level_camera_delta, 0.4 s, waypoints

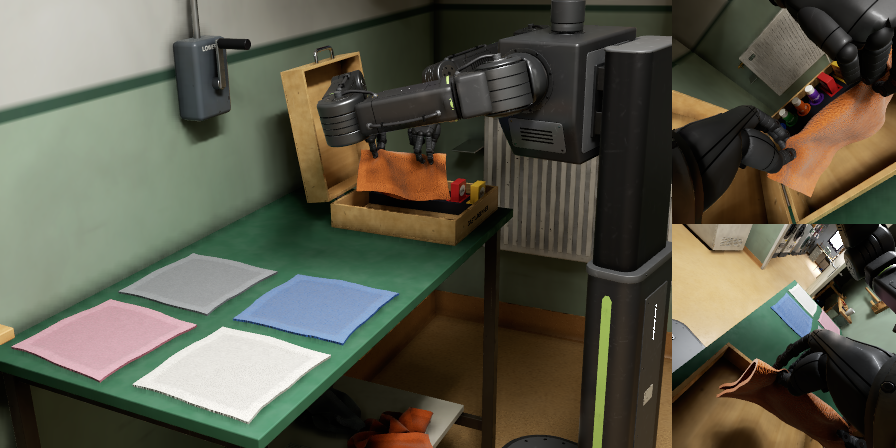R 197 528 1934, 0 100 0, -49 0 -87, 0, tips 10 38 102, 21 46 105, 0 48 105, -9 36 47, -18 35 43. L 74 528 2000, 0 100 -1, -49 -1 -87, 3, tips 15 -35 103, 19 -50 105, 9 -51 105, -8 -36 47, -18 -35 43. Base. Camera 1532, -1 33 94, 100 4 0

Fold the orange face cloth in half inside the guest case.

R528505553502500499500t507524486i497486494m504486493r500500500l500499500 L528504553501500500497t502474486i498516493m496515493r500500500l500501500 B500500500
